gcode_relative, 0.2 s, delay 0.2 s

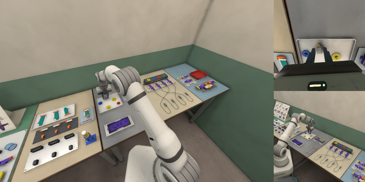R 507 494 829, -5 8 -100, 59 -80 -10, 28. Base. Camera 5 159 1442, 71 8 -70, 11 -99 0

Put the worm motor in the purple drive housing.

G91 G1 X0.0 Y-0.1 Z-2.3
